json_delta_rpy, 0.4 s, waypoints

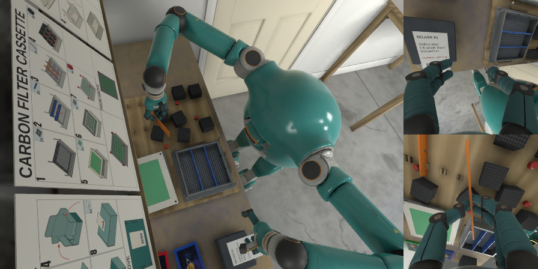R 489 -223 123, 7 8 -99, -97 -24 -9, 0, tips 0 -8 146, 12 8 147, -12 9 146. L 367 297 186, -1 -33 -94, -14 -93 33, 67, tips 0 43 145, 12 -42 147, -12 -42 147. Base. Camera 608 233 1004, -27 -33 -91, -90 42 11

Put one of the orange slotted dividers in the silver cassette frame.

{"right": {"position": {"x": -41.3, "y": 97.2, "z": -0.1}, "rotation": {"roll": 3.0, "pitch": -5.5, "yaw": 24.6}, "thumb": {"thumb_x": 0.0, "thumb_y": 11.1, "thumb_z": -5.3}, "index": {"index_x": 0.0, "index_y": -9.8, "index_z": -3.9}, "middle": {"middle_x": 0.0, "middle_y": -7.8, "middle_z": -3.4}}, "left": {"position": {"x": 0.3, "y": 0.1, "z": 0.0}, "thumb": {"thumb_x": 0.0, "thumb_y": -0.4, "thumb_z": 0.5}, "index": {"index_x": 0.0, "index_y": -0.3, "index_z": 0.4}, "middle": {"middle_x": 0.0, "middle_y": -0.3, "middle_z": 0.4}}}
